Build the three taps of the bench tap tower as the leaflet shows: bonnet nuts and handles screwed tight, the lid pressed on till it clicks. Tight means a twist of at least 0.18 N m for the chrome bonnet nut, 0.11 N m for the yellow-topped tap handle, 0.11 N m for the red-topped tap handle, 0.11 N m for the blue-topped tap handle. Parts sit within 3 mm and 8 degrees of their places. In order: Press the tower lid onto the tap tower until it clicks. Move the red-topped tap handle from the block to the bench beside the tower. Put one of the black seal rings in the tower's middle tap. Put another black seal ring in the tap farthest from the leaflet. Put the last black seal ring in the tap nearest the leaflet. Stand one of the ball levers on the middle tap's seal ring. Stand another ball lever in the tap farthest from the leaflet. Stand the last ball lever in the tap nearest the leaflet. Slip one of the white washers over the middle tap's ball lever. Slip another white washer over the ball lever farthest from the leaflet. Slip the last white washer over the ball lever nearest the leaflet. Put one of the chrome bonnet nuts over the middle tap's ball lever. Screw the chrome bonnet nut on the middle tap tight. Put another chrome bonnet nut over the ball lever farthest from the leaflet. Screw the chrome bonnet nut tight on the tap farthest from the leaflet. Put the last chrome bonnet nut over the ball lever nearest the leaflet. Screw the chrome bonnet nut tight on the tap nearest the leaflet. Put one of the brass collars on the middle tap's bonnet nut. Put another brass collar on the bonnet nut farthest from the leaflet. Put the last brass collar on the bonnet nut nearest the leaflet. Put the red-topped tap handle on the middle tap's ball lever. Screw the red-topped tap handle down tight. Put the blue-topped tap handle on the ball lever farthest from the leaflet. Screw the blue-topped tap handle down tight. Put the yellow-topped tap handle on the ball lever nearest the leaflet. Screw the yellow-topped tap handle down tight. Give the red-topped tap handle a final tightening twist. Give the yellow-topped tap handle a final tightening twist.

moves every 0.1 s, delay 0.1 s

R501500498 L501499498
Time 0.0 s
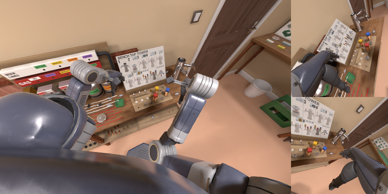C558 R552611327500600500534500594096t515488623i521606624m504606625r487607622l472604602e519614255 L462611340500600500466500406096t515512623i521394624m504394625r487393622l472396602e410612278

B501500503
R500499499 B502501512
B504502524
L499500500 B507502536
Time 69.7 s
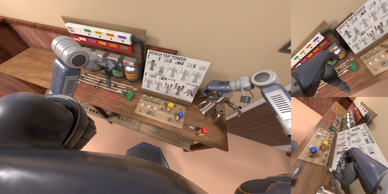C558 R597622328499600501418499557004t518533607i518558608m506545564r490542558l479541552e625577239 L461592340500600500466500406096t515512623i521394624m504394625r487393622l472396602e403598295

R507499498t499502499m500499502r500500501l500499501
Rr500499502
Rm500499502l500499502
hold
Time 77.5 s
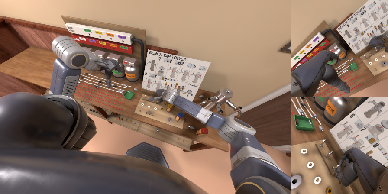C558 R528662350500600500482500598000t518536605i519554607m507544569r490540561l479540555e593599273 L461592340500600500466500406096t515512623i521394624m504394625r487393622l472396602e403598295

R515457492m500500497l500500498e521482499
R527452487e529481490
R539453482m500500497r500501498l500501498e534481480
R547457478e537481471
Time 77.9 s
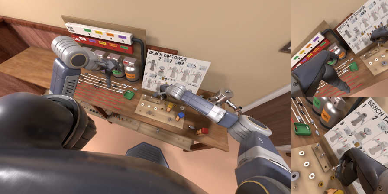C558 R536643346500600501482499598000t518536606i519554608m507544566r490540559l479540553e605591268 L462592340500600500466500406096t515512623i521394624m504394625r487393622l472396602e404597295

R552463476e536481465
R554467476t500506497m500501498r500501499l500501499e533482460
R555470475e529482456
R557474474e525482452
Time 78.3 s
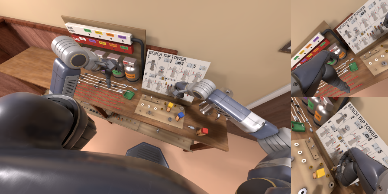C558 R559628336500600501482499598000t518536606i519554608m507544563r490541557l478541551e619584250 L461592340500600500466500406096t515512623i521394624m504394625r487393622l472396602e403598295

R558477474r499501499
R559479474
R559482473
R560485473e504490453
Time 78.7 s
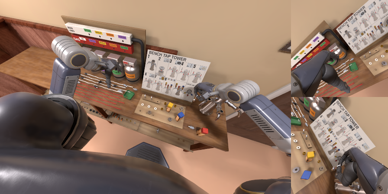C558 R584618325500600501482499598000t518536606i519554608m507545562r490542556l478542551e625579227 L461592340500600500466500406096t515512623i521394624m504394625r487393622l472396602e403598295

R560489473e500491458
R556495475e497496464
R549503477
R536509483
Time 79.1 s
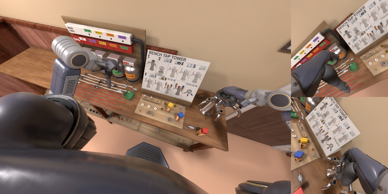C558 R609615314500600501482499598000t518536606i519554608m507545562r490542556l478542551e624578211 L461592340500600500466500406096t515512623i521394624m504394625r487393622l472396602e403598295

R520513491
R507511496
R501505498
hold
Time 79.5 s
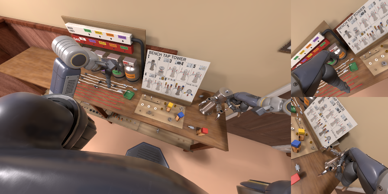C558 R617619310499600501482499598000t518536606i519554608m507545562r490542556l478542551e622580208 L461592340500600500466500406096t515512623i521394624m504394625r487393622l472396602e403598295

hold
hold
hold
R498501500503497500500
R498502500506494501500
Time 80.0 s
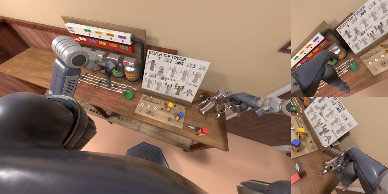C558 R617620310500600502480498598000t518536606i519554608m507545562r490542556l478542551e622581207 L461592340500600500466500406096t515512623i521394624m504394625r487393622l472396602e403598295

R498502500506494502500
R499502500504496501500
R499505500502498500500
R499508499
